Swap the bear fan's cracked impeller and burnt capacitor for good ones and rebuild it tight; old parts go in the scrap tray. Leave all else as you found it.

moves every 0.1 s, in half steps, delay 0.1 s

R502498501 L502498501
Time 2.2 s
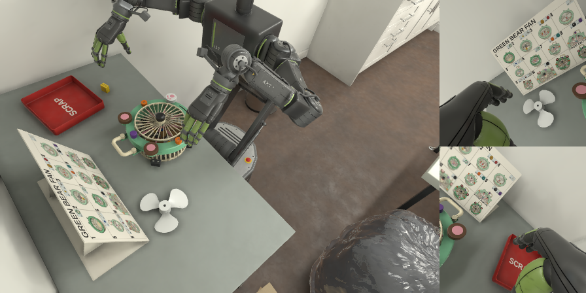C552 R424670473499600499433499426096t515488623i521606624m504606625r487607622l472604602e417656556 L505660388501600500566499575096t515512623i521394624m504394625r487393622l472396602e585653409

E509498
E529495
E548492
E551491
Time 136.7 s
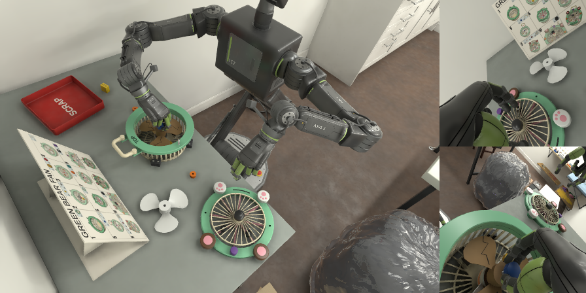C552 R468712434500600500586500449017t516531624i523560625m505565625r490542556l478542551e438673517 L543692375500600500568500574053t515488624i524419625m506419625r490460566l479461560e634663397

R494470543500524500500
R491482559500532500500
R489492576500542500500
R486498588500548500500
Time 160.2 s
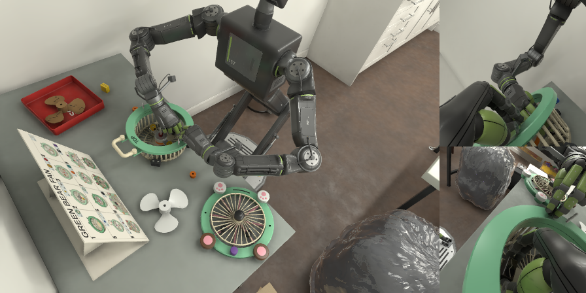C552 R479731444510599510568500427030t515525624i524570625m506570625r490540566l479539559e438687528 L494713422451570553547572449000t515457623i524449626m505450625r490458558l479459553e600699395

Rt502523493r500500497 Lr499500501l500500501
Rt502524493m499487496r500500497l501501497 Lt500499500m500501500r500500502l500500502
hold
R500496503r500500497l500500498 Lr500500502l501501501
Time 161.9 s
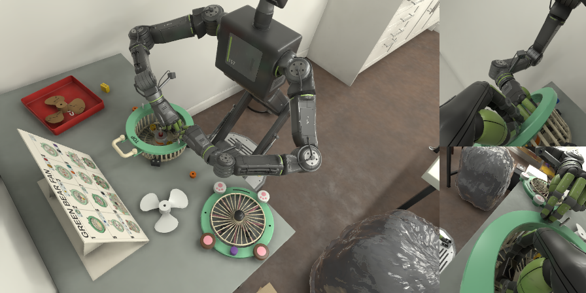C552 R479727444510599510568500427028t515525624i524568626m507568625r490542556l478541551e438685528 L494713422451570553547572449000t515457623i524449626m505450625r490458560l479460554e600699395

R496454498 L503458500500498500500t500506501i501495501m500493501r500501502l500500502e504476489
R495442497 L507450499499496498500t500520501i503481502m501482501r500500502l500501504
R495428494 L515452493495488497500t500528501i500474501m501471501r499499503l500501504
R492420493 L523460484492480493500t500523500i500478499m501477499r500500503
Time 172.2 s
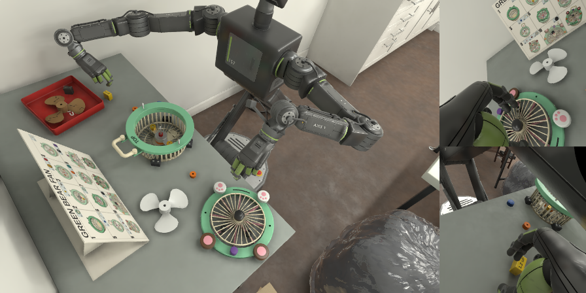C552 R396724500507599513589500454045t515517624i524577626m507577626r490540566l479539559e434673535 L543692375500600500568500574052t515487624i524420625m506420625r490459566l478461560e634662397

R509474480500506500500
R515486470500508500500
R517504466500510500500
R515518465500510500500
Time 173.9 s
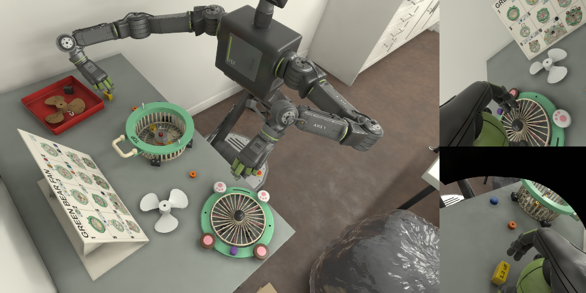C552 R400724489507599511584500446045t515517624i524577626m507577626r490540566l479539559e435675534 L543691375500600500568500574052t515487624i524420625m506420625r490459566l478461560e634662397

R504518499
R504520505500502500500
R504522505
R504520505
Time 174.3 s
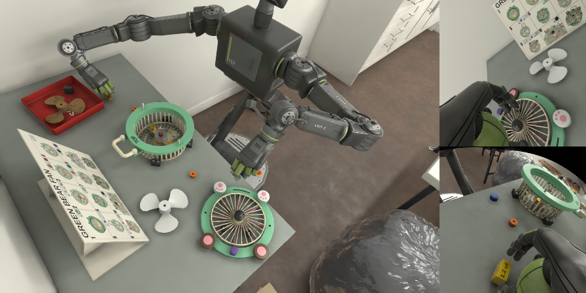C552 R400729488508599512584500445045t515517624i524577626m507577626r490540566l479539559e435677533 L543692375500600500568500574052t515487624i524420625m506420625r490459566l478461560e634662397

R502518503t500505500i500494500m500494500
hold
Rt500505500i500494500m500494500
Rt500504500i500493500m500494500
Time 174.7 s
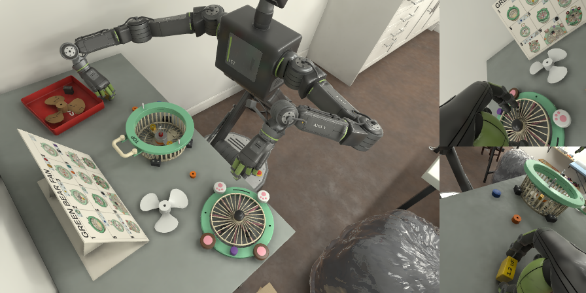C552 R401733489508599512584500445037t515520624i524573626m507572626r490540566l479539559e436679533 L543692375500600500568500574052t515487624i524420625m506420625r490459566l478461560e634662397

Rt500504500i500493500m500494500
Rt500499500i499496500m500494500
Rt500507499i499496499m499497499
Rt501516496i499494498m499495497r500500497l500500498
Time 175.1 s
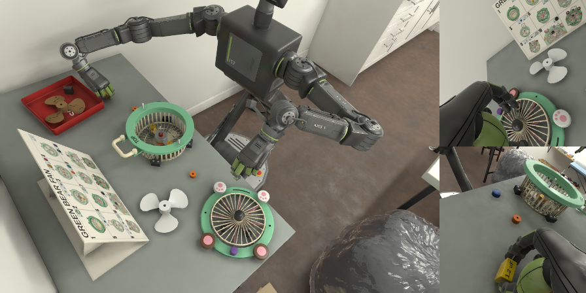C552 R401733489508599512584500445031t515521625i524567626m507567626r490540566l479539559e436679533 L543691375500600500568500574052t515487624i524420625m506420625r490459566l478461560e634662397

Rt502524494i499491497m499493496l501500497
Rt502521494m500492496r500500497
Rt502521495i499489497m500490497r500500497l501501497
hold
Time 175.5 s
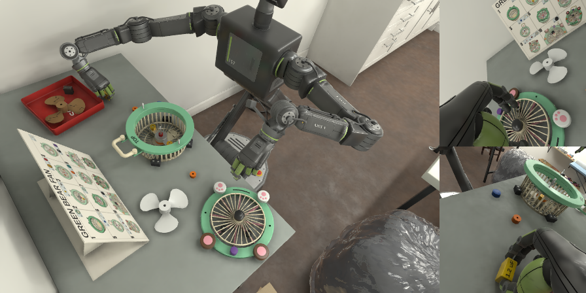C552 R401733489508599512584500445029t515524624i524567626m506567625r490540563l479539557e436679533 L543692375500600500568500574052t515487624i524420625m506420625r490459566l478461560e634662397

Rr500500497l500500498
R503496500i498489497r500501497l500500498
R503486500
R506472501r500501497l500501498
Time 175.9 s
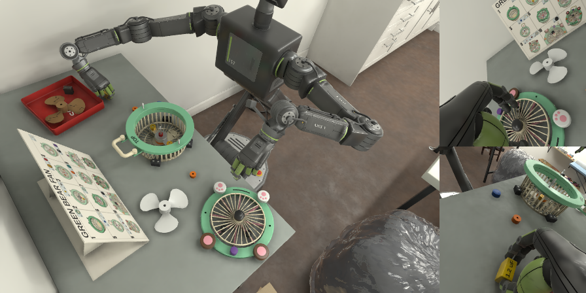C552 R401732489508599512584500445029t515524624i524567626m506567626r490540560l479540554e436679533 L543692375500600500568500574052t515487624i524420625m506420625r490459566l478461560e634662397

R510458497
R520450489e497482522
R537448478500504500500r500501499l500501499e497484531
R553448470
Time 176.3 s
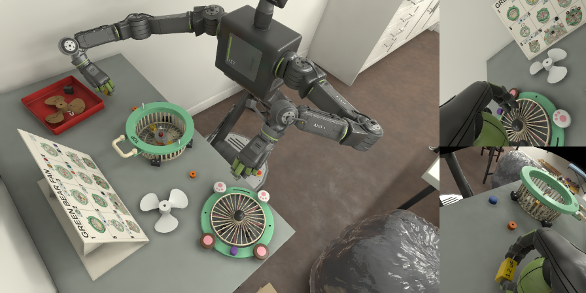C552 R403725487508599512584500445029t515524624i524567626m506567626r490541557l478541552e435676537 L543692375500600500568500574052t515487624i524420625m506420625r490459566l478461560e634662397

R565448463500506500500
R573446460500508500500r500502499
R576444457500506500500
R576444454499506498500
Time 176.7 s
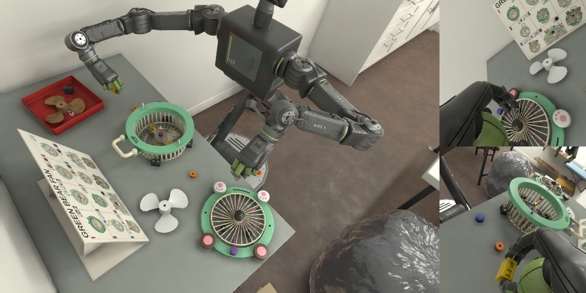C552 R416714480507599512581501441029t515524624i524567626m506567626r490542556l478542551e435675544 L543692375500600500568500574052t515487624i524420625m506420625r490459566l478461560e634661397

R576444454499508498500e498488497
R577444456500508500500e497482493
R576446457500506500500e498486484
R577450456499506498500e498488478
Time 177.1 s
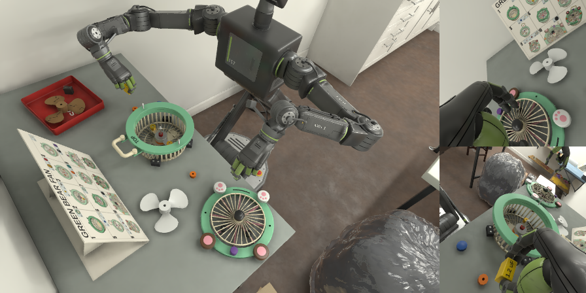C552 R433702470508599511578501437029t515524624i524567626m506567626r490543556l478542551e434672544 L543692375500600500568500574052t515487624i524420625m506420625r490459566l478461560e634662397

R582464452499508498500
R585480450500508500500
R587496448500508500500
R588508450499508498500
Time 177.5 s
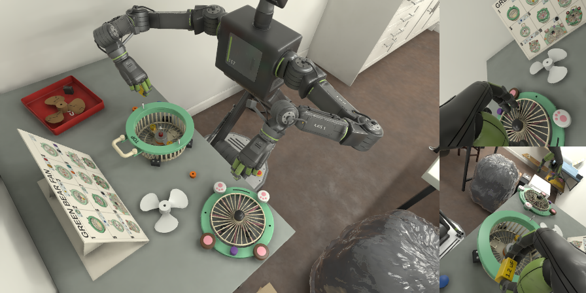C552 R450694459509599511575501433029t515524624i524567626m506567626r490543556l478542551e434670538 L543692375500600500568500574052t515487624i524420625m506420625r490459566l478461560e634662397

R583518454499508498500
R576524457500506500500e506510462
R565528463500506500500e505504465
R555528469e506510472
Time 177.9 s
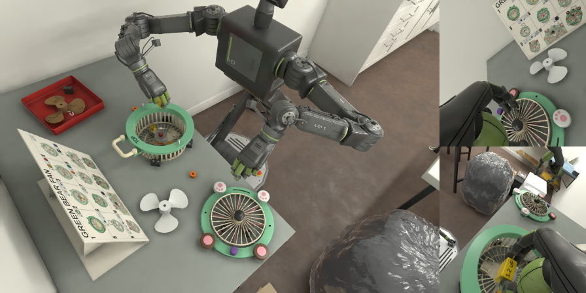C552 R469698448510599511571501430029t515524624i524567626m506567626r490543556l478542551e435673529 L543692375500600500568500574052t515487624i524420625m506420625r490459566l478461560e634662397

R538534480497504500500
R522538490
R512534498
R504522502500500500500
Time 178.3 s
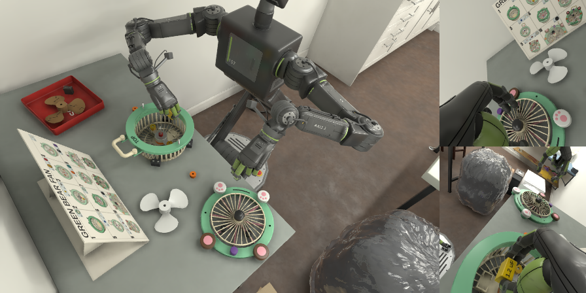C552 R478705443510599510569500428029t515524624i524567626m506567626r490543556l478542551e436676524 L543692375500600500568500574052t515487624i524420625m506420625r490459566l478461560e634662397

R501510502
hold
hold
hold
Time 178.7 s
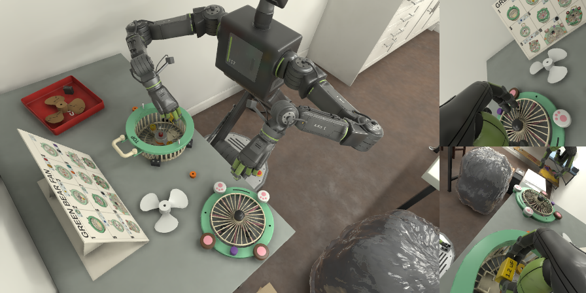C552 R478709442510599510569500428029t515524624i524567626m506567626r490543556l478542551e437677524 L543692375500600500568500574052t515487624i524420625m506420625r490459566l478461560e634662397

R498510504502500499500t503524493i498487496m499488495
R499522506506500498500t503525493
R501530504509500498500
R502534503509500498500
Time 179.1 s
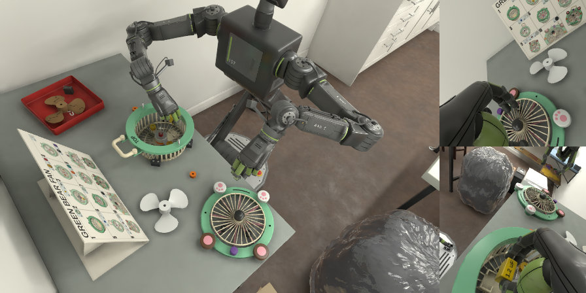C552 R478712443511599513569502428028t515524624i524567625m506567625r490543556l478542551e437679524 L543692375500600500568500574052t515487624i524420625m506420625r490459566l478461560e634662397

R501538504510500497500
R501540504512500498500
R501538504512500498500
R501534504510500497500
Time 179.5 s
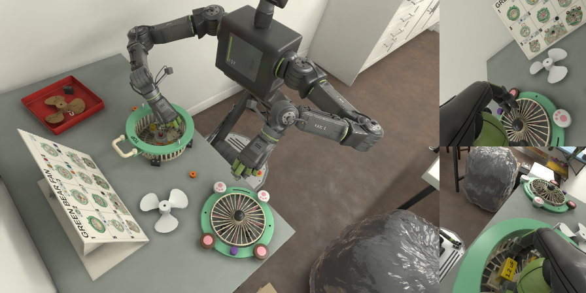C552 R478721443512597521569507428028t515524624i524567625m506567625r490543556l478542551e438682522 L543692375500600500568500574052t515487624i524420625m506420625r490459566l478461560e634662397

R501532504509500498500
R501526504507500499500
R500520503
R498514501
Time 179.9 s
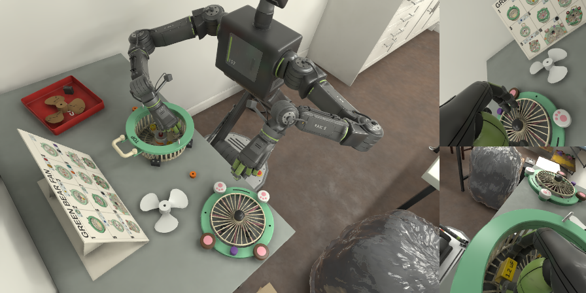C552 R479727444514595527569510429028t515524624i524567625m506567625r490543556l478542551e439685520 L543692375500600500568500574052t515487624i524420625m506420625r490459566l478461560e634662397

R500508500
R499504498
R499502496
R498500494
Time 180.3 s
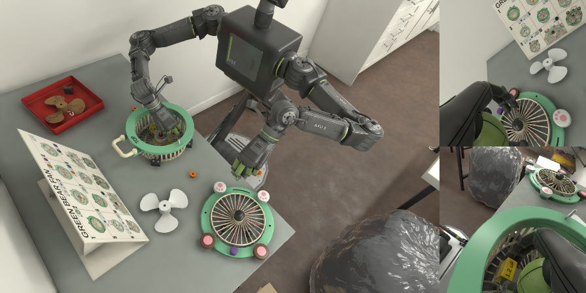C552 R479729443513595527569510428028t515524624i524567625m506567625r490543556l479542551e440686520 L543692375500600500568500574052t515487624i524420625m506420625r490459566l478461560e634662397

R498500494499500498500t502525493
R498498497496500498500
R498498504490500500500
R499500508483500501500
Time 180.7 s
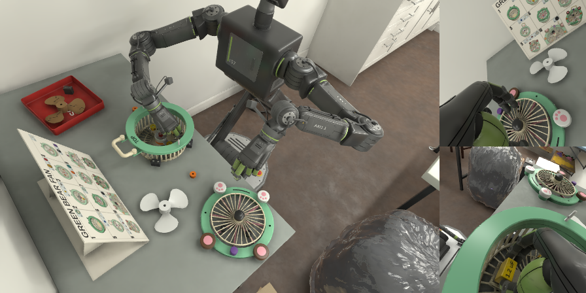C552 R479729442513596525570509429028t515523624i524567625m506567625r490543556l478542551e440686519 L543692375500600500568500574052t515487624i524420625m506420625r490459566l478461560e634662397

R499500511480502501500e492502535
R499502511481502502500
R500502510487500500500
R500504510493500501500
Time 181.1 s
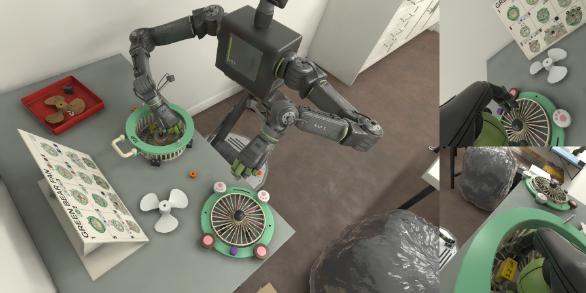C552 R479730443511599512569501428028t515524624i524567625m506567625r490543556l478542551e439687526 L543692375500600500568500574052t515487624i524420625m506420625r490459566l478461560e634662397

hold
hold
hold
R499506506
R499510506t501525492m500489496
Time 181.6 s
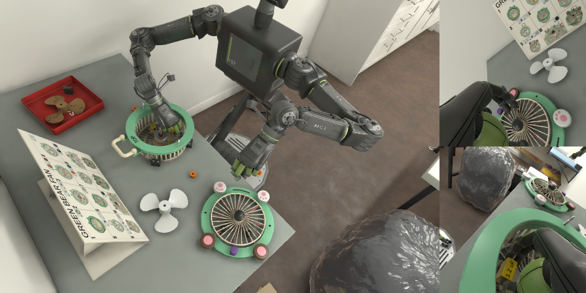C552 R479730443511599509569499428028t515524624i524567625m506567625r490543556l478542551e438687528 L543692375500600500568500574052t515487624i524420625m506420625r490459566l478461560e634662397

R499514506
R499516506
R499518506
R498518507
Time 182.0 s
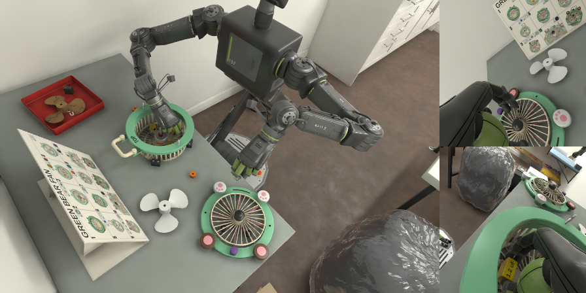C552 R479731444511599509569499428028t514524624i524567625m506567625r490543556l478542551e439688528 L543692375500600500568500574052t515487624i524420625m506420625r490459566l478461560e634662397

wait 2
R499508506
R499502506
R498498504
R498494504
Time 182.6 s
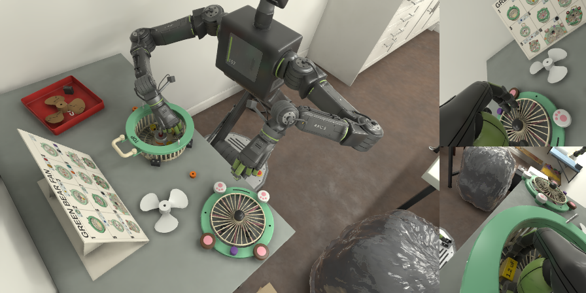C552 R479731444511599509569499428028t514524624i524567625m506567625r490543556l478542551e439688528 L543692375500600500568500574052t515487624i524420625m506420625r490459566l478461560e634662397

hold
hold
R498494504
hold
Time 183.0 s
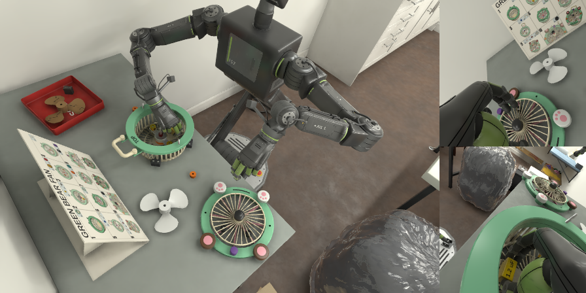C552 R479731444511599510569500428028t514524624i524567625m506568625r490543556l478542551e439688528 L543692375500600500568500574052t515487624i524420625m506420625r490459566l478461560e634662397

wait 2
Rt502519495i499490498m500490497
Rt501506499i500497499m500497499
R500494503t500499500i500501500m500501500
R500492503t500497500i500503500m500503500
R500492503t500495500i499505500m500505500
R500492503t500490500i499511500m500511500r500498503l501498502
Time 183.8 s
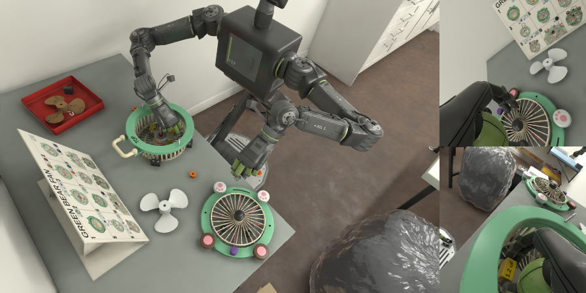C552 R479731444511599510569499428033t514522624i524569626m507570626r490543556l478542551e439688528 L543692375500600500568500574052t515487624i524420625m506420625r490459566l478461560e634662397

Rt501493500i500509499m500509499r500496505l500499503
R501498502m500505499r500499505l500498506
Rt501500500i500501500r500499503
Rr500500502l500500503
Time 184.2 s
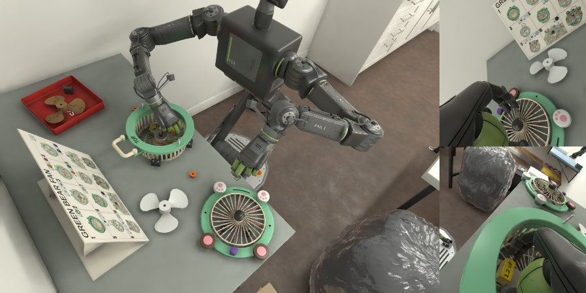C552 R479730444511599510569500428050t515514624i524579625m507580625r490540560l478540555e438687528 L543692375500600500568500574052t515487624i524420625m506420625r490459566l478461560e634662397

Rr500500502l501500502
Rr500500502
R500492503r500500502 L493500501500502500500
R498478501r500500502l500500501 L482506499
R496464498r500500502 L468514495500504500500
